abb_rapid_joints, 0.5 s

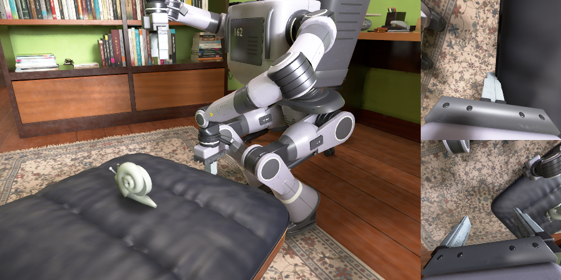R joints 106 13 -86 80 -76 100 -110, 449 -38 728, 0 0 -100, 0 100 0, 94. L joints 70 39 -110 101 69 -62 2, 364 189 358, -5 -2 -100, 92 38 -5, 0. Torso joints 21. Camera 701 935 806, -38 -85 -36, -91 41 0
T_ROB_R: MoveAbsJ [105.7,12.5,-85.8,80.4,-75.9,99.8,-110.3], vmax, fine, tool0;
T_ROB_R: g_MoveTo 94.0;
T_ROB_L: MoveAbsJ [69.5,38.9,-110.3,100.6,69.1,-61.7,1.8], vmax, fine, tool0;
T_ROB_L: g_MoveTo 0.0;
Set_torso [20.5];

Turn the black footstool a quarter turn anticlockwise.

T_ROB_L: MoveAbsJ [70.7,39.2,-109.8,98.1,68.0,-61.6,-0.3], vmax, fine, tool0;
T_ROB_L: g_MoveTo 0.5;
